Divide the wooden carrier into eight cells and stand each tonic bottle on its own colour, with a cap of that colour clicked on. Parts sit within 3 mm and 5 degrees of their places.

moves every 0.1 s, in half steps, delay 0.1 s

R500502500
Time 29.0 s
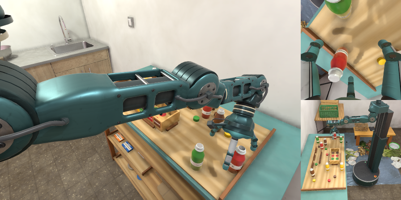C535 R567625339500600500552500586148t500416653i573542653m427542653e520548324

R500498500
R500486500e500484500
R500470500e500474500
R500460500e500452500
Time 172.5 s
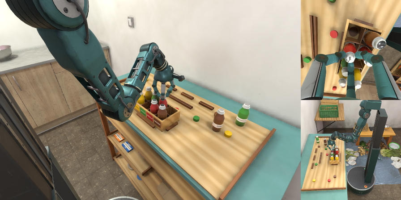C535 R510612412497600498409497458031t500475652i519511653m480511652e468584352

Rt500500501
R501500498t500502500
R501498498
hold
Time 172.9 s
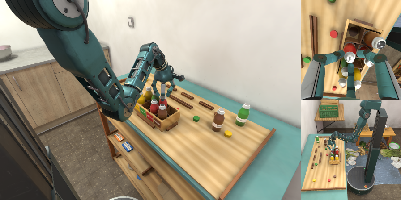C535 R510612412497600498409497458038t500473652i524514653m477514652e468584352

R501498498
R501496498
R501492498
R505486497500502500500
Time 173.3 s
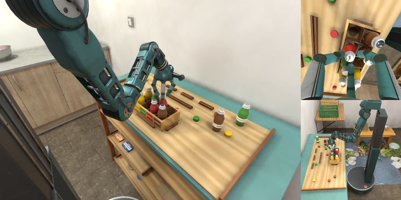C535 R510611412497600498409497458038t500473652i524514653m476514652e468584353

R514480492
R533478483500506500500
R559478472500510500500
R579486462502512499500
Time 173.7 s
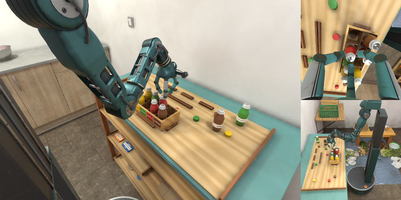C535 R515606410498600498408497461038t500473652i524514653m476514652e471583354

R590496457502512499500
R593504454499514498500
R593506454499514498500
R594506456501516498500
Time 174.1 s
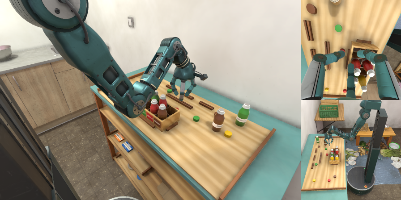C535 R536605400498600499404498472038t500473652i524514653m476514652e481581353

R594506456501516498500
R593506454499514498500
R593506454499514498500
R592506457501514498500
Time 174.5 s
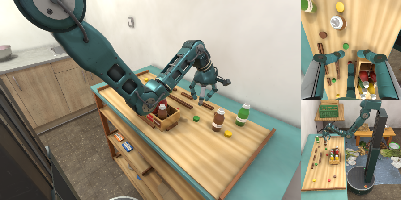C535 R554606391498600499402498482038t500473652i524514653m476514652e489578352

R586508458501514498500
R571512464499512498500
R548514477499508498500
R524512487
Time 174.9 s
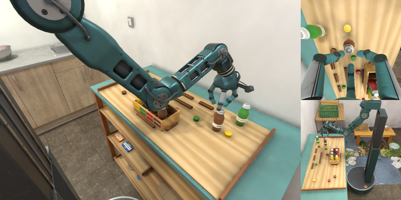C535 R572609383499600500400499492038t500473652i524514653m476514652e501572351

R509506495
hold
hold
hold
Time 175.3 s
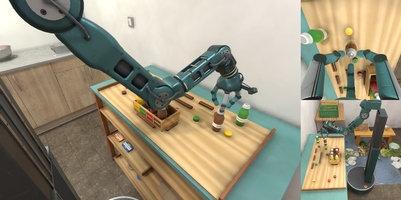C535 R573609383499600500400499492038t500473652i524514653m476514652e501571351

hold
hold
R501504498
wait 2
R502502499
hold
R501504498t500502500i497498500m502499500
R501516498t500504500i495497500m504498500
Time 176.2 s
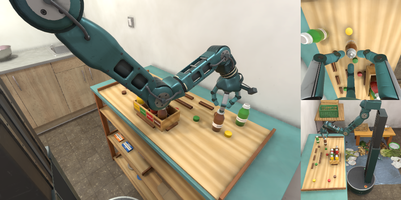C535 R573609383499600500400499492038t500473652i524514653m476514652e501572351

R501530496t500504500
R501528496t500504500i495497500m504498500
R501518498t500504500i495497500m504498500
Rt500504500m504498500
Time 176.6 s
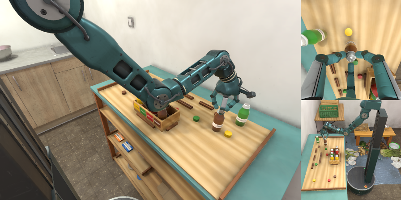C535 R573614383499600500400499492029t500477652i519511653m480512652e500572350

Rt500504500i500500499m504498500
Rt500504500m501499500
Rt500505498i492495496m507496497
Ri490494496m507496496
Rt500506497i489494496m509495495
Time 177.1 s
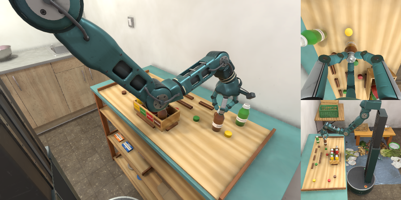C535 R573614383500600500400500492021t500481652i516509652m483510652e500572350

Rt500507497i490494496m510494496
R500502500t500508496i489494495m510494495
R494492502t500509496i488493495m511493495
R483480505500498500500t500510496i487493494m512493494
R458466513500494500500t500510495i486492493m513492493
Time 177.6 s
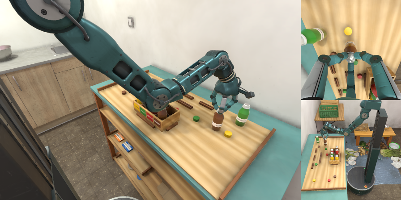C535 R572613383499600500400499492020t500482652i515509652m484509652e499573350

R433458520502490499500m513492493
R418454526502488499500t500511495i485491492m514491492
R412456528500488500500t500513494i483490490m516490491
R412458528498488501500i482489489m517489490
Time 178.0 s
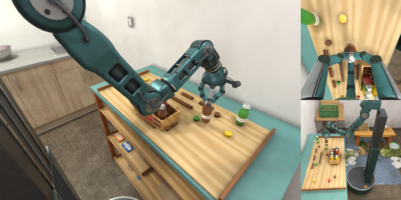C535 R556604388500600501401500484019t500482652i515509652m484509652e493577351

R412460528499488502500t500514493i481489488m518489489
R411464530501486502500t500515493i480488488m519488489
R407472531501486502500m519488489
R408486529501488502500
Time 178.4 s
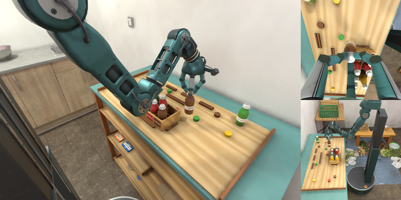C535 R537595395501600500403501474019t500482652i515508652m484509652e484580353

R414500527501488502500m518488489
R437508519501490502500m518488489
R461510510m518488489
R485508504501498502500m518488489
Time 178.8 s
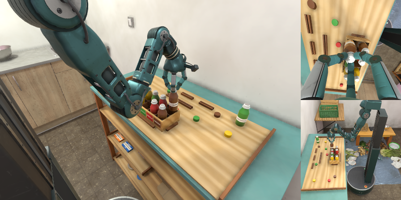C535 R520595401500600500406500467019t500482652i515508652m484509652e476582354

Rm518488489
Rm518488489
Rm518488489
Rm518487489
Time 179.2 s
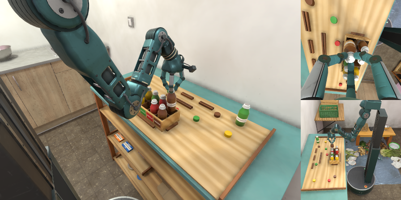C535 R519596401500600500406500467019t500482652i515508652m484509652e474583354

Rm518487489
R501506496499500502500m518487489
R503516495497500505500m518487489
R503532495m518487489
R501552496m518487489
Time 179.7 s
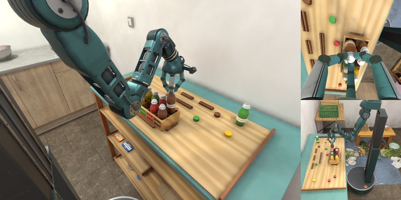C535 R519599401497600499406497467019t500482652i515508652m484509652e474583353

R499560498m518487489
R499556498m518487489
R501542498m518487489
R501526498m518487489
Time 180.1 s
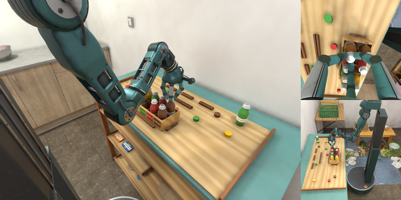C535 R519610401497600499406497467019t500482652i515508652m484509652e471585349

R501514498m518487489
R501506498m517487489
Rm517487489
Rm517486489
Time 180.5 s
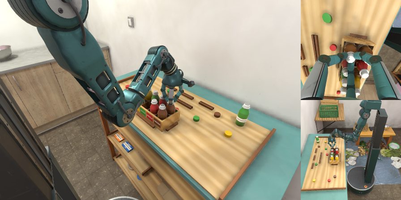C535 R519612401498600499406498467019t500482652i515508652m484509652e470586347

Rm517486489
Rt500507497i489494495m509493495
Rt500501500i499500500m501500500
Rt500499500i501500500m499500500
Rt500498500i502501500m499501500
Ri502501500m498501500
Rt500497500i502501500m498501500
Rt500492500i507504500m494504500
Rt500491500
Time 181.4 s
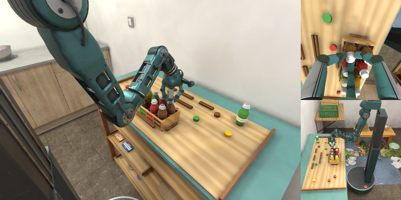C535 R519612401498600499406498467025t500479652i517510652m482511652e470586347

hold
Rt500499500
hold
R501498498t500502500
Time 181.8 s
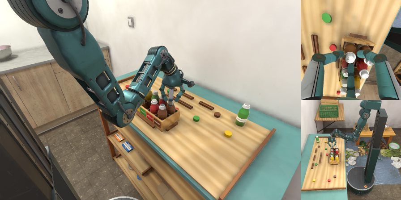C535 R519612401498600499406497467039t500471652i523513652m476514652e470586347

hold
R503498497
R503496497
R502492499
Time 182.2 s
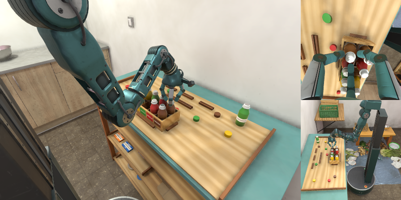C535 R519612401498600499406497467038t500473652i524514652m476514652e470586347

R506488500
R517484502
R537484507502498499500
R566488513501498498500
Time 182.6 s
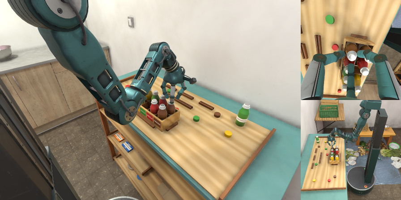C535 R521608402498600499406498466038t500473652i524514652m476514652e472585349

R586494518501498498500
R595498522503496497500
R599500523503496495500
R599500523503496495500
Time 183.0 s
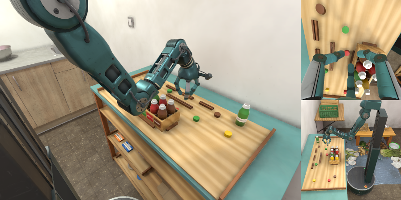C535 R540607406500600501407500464038t500473652i524514652m476514652e482580355

R597498524505496495500
R597498524505496495500
R599500523505498495500
R601500523505498495500
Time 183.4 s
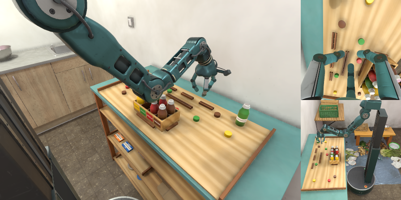C535 R561606412502600503408503461038t500473652i524514652m476514652e495571361

R597500522503496495500
R593500523503496495500
R576500519503498495500
R551500513503498495500
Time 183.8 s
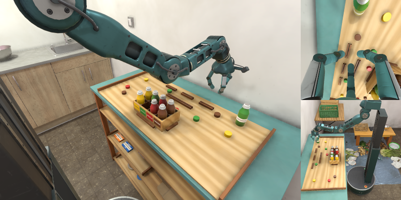C535 R582606417505600504409506460038t500473652i524514652m476514652e509556366

R528502505
hold
hold
hold
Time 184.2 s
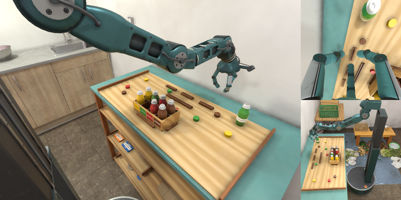C535 R587606419506600505409508459038t500473652i524514652m476514652e515548369

hold
B496500497
B483500490
B467501479
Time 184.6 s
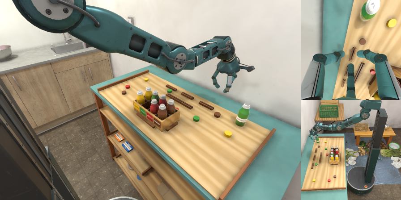C535 R587606417506600505409508459038t500473652i524514652m476514652e514548368

R493492489 B456501472
R490488486 B454501472
B461501477
B475500484
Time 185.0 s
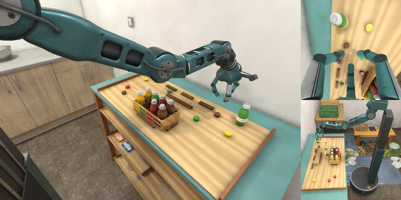C535 R578605395507600505406508467038t500473652i524514652m476514652e503548354

R511512510 B494500494
B514500495
B531500490
B543499484
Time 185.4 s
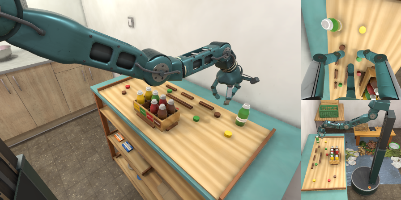C535 R579605391508600505405509469038t500473652i524514652m476514652e501548349

B548499481
B545499483
B534500488
B519500494
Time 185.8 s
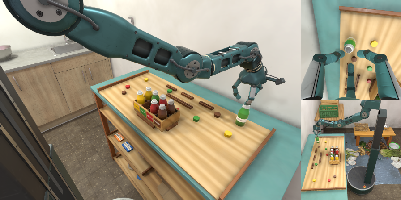C535 R603607391507600504404508474038t500473652i524514652m476514652e521548353

hold
hold
hold
hold
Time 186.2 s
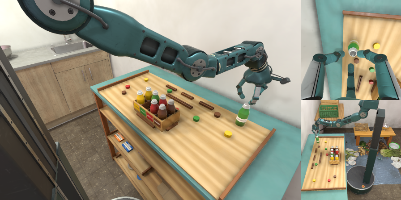C535 R605605391507600504404508475038t500473652i524514652m476514652e526548354

hold
hold
hold
hold
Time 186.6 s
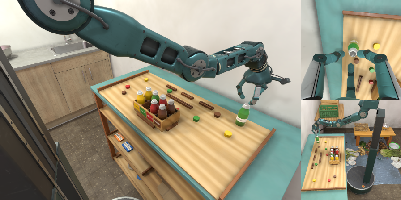C535 R606606391507600504404508475038t500473652i524514652m476514652e525548354

hold
hold
R499508496500508500500
R498514494500514500500
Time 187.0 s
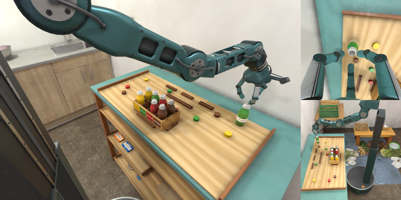C535 R605606391507600504403508476038t500473652i524514652m476514652e525548354

R497518495502512499500
R495518495500508500500
R497512495500504500500
hold
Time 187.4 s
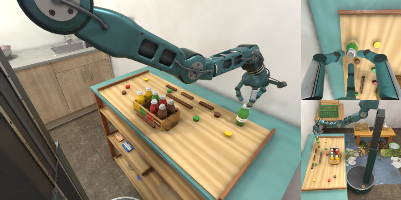C535 R604609391508600504402508483038t500473652i524514652m476514652e524550354

R501502498
hold
R501504498t500502500i498499500m502499500
R502518499t500504500i496498500m504498500
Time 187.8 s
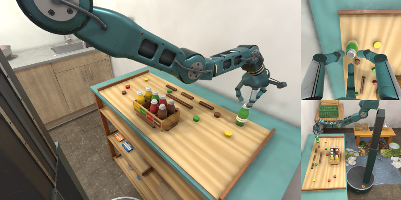C535 R604609391508600504402509484038t500473652i524514652m476514652e524550354

R502530499t500504500
R502528499t500504500i496498500m504498500
R501518498t500504500i496497500m504498500
R501508498t500504500i496498500m504498500
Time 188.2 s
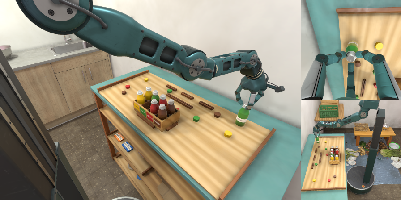C535 R605614391508600504402508484028t500478652i519511653m481511652e525548355

Rt500504500i500500499m504498500
Rt500499500i501501500m502499500
Rt500505498i492495497m507496497
Rm507496496
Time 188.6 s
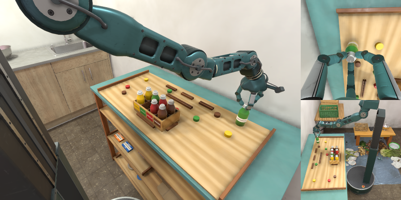C535 R605614391508600504402509484025t500479653i519511652m483510653e525548355

Rm506497497
Rt500506498m505497498
Rt500507497i493496497m507496497
Rt500508496i492495496m508495496
R499502498t500509496i491495495m509495495
R492492500t500510496i490494495m510494495
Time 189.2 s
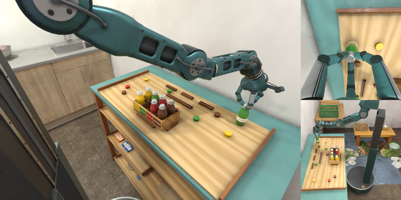C535 R605614391508600504402508484020t500480652i515509652m485509652e525548355

R480478503500498500500i489493494m511493494
R456468508500496500500t500511496i487493494m512493494
R430460510500496500500t500511495i486492493m513492493
R412458513501494502500t500512494i485492492m514491492
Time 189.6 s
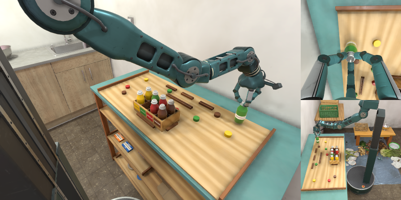C535 R600610392508600504402508482020t500481652i515509652m485509651e520555354

R405456517499494502500t500513494i484491491m515491491
R401458518499494502500t500514493i483491490m516490490
R403458518501494502500i482490489m517489489
R403458518501494502500t500515493i481490489m518489489
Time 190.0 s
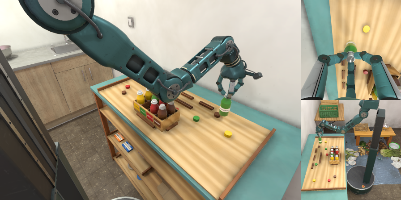C535 R579601396507600504403508478019t500481652i515509652m485509652e507568354

R401458518499494502500
R401458518499492502500
R401456518499492502500
R401458518499494502500
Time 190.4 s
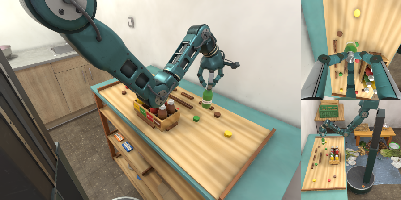C535 R555590401507600504404508472019t500481652i515509652m485509652e495574357

R402458520499494502500
R398460515504494499500
R390460507511494493500
R385470502512492493500
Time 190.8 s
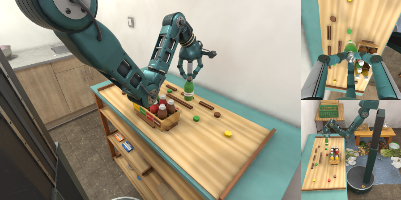C535 R536582405507600505405508469019t500481652i515509652m485509652e488576359

R385482504512492493500
R388492505511494495500
R390498507512494499500
R404512513507492502500
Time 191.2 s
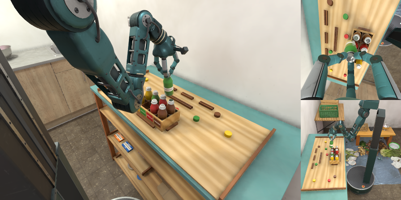C535 R507578406513598516408518465019t500481652i515509652m485509652e471582357

R422528517497494505500i480490489
R445552519492496508500i480490489
R463576518492496508500i480490489
R482574519486498508500i480490489
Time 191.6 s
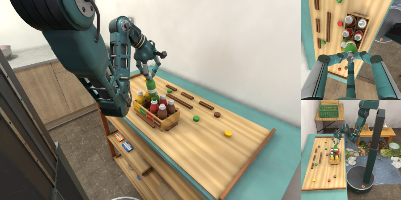C535 R492584410510598515409515461019t500481652i515509652m485509652e465584354

R496550522479500508500i480490488m519489488
R501524518485498506500i480490488
R502508508495498503500i480490488
Ri480491488
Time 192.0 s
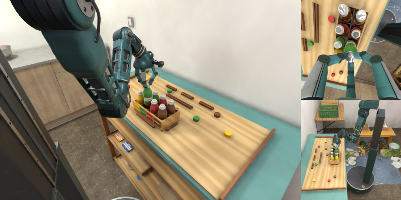C535 R490596414504600503409505459019t500481652i515509652m485509652e464584354

Ri480491488
Ri480491488
Ri480491488
R501504498i480491488
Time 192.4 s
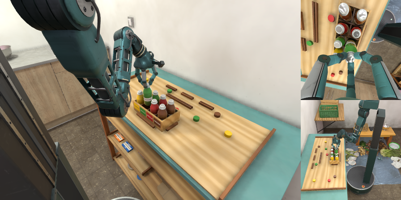C535 R490595414504600503409505458019t500481652i515509652m485509652e464583355

R501514498495502503500i480491488
R499526498491502506500i480491488
R499546498i480491488
R501560498i480491488
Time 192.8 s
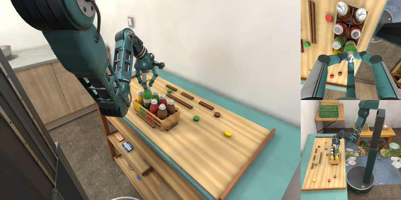C535 R490598414502600500409501459019t500481652i515509652m485509652e465583355

R501558496i480491488
R501546496i480491488
R501530498i480491488
R501516498i480491488
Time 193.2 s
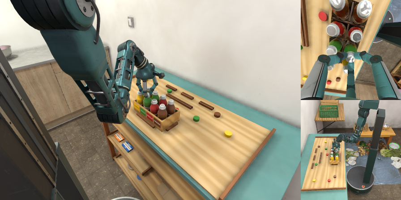C535 R490610414501600499409501459019t500481652i515509652m485509652e463586349

R501506498i480491488
Ri480491488
Ri480491488
Ri480491488
Rt500510496i486494493m513492493
Rt500502499i497499499m503498499
Rt500499500i501500500m499500500
Rt500499500i501501500m499501500
Rt500498500i502501500m498501500
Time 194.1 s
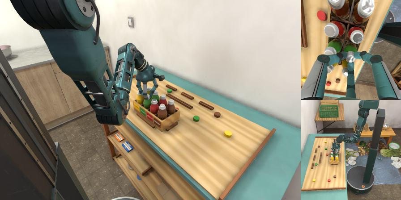C535 R490612414501600500409501459022t500479652i516509652m484509652e463586348

Rt500498500i502501500m498501500
Rt500493500i507504500m493504500
Rt500492500i507504500m493504500
Rt500495500m494504500
Rt500498500
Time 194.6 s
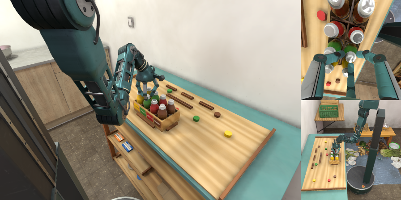C535 R490612414501600499409501459037t500472652i522513652m478513652e463586348

Ri502501500
R501500498
R501498498
hold
R501496498
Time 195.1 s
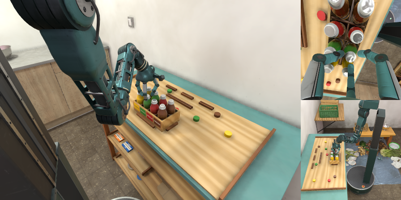C535 R490612414501600499409501459041t500471652i525514652m476514652e463586348

R501492498
R504488499
R512482499501498502500
R529476500501494502500
